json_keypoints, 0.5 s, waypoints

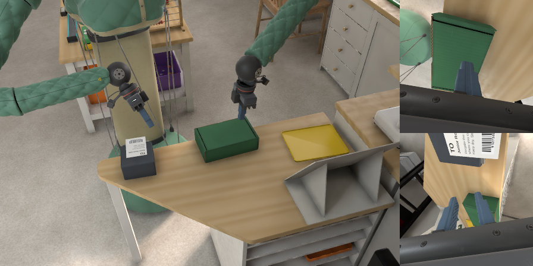R 474 -68 161, 54 26 -80, -84 16 -51, 30. L 586 253 150, -1 -9 -100, 99 -14 0, 0. Camera 1492 -291 1068, -67 28 -69, 42 91 -5
{"right": {"points": [409.6, -99.2, 256.6, 495.3, -71.8, 173.4, 453.2, -63.6, 147.7]}, "left": {"points": [588.0, 263.8, 269.6, 596.4, 251.4, 150.1, 576.6, 254.1, 150.1]}}

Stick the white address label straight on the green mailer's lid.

{"right": {"points": [307.0, -149.0, 213.1, 421.2, -134.5, 170.9, 394.1, -128.0, 129.4]}, "left": {"points": [588.0, 263.4, 269.7, 596.5, 251.1, 150.2, 576.5, 253.9, 150.2]}}
